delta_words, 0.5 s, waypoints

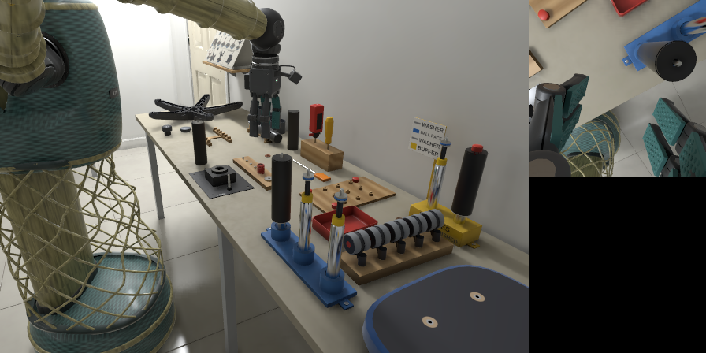R 1 268 890, 0 100 1, -33 1 -94, 70. Base. Camera 561, 0 42 91, 100 0 0

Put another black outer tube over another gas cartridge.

R left 98 down 5 away 178 ccw 24 B500500500
